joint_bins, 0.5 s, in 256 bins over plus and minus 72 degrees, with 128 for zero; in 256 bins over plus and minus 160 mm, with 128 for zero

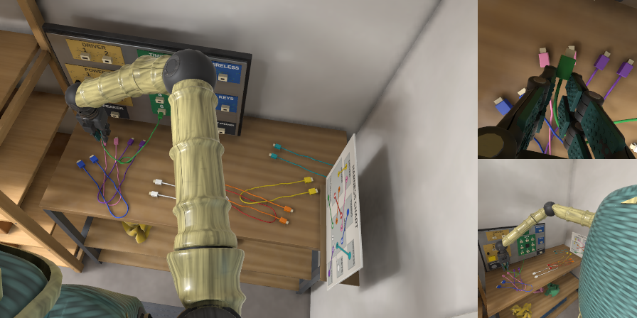R joints 100 8 46 78 -75 -51 83, 844 31 865, 10 -4 -99, -34 -94 0, 15. Torso joints 760. Camera 33 -214 1954, 49 -17 -85, -21 -98 8

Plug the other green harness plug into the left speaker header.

121 128 130 114 131 125 116 1 128
